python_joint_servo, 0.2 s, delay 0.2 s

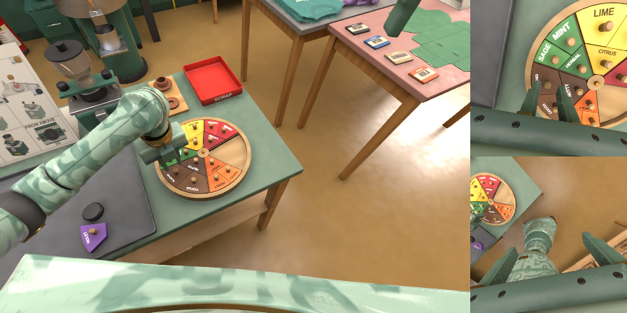R joints 134 46 -92 110 -103 132 -160, 362 -197 1285, 0 0 -100, 0 -100 0, 110. L joints 33 33 -41 109 94 -135 -45, 410 201 878, 1 0 -100, 61 -79 1, 28. Torso joints 376. Base. Camera 122 6 1397, 53 4 -85, 8 -100 0
right.servo_j([2.342, 0.797, -1.600, 1.921, -1.794, 2.301, -2.787])
right.gripper.move(0.110)
left.servo_j([0.581, 0.572, -0.721, 1.909, 1.637, -2.348, -0.794])
left.gripper.move(0.028)
torso.move(0.376)
base.move(0.000, 0.000, 0.000)

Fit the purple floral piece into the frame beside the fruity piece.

right.servo_j([2.344, 0.796, -1.601, 1.919, -1.795, 2.303, -2.789])
left.servo_j([0.431, 0.796, -0.478, 1.889, 1.635, -2.184, -1.041])
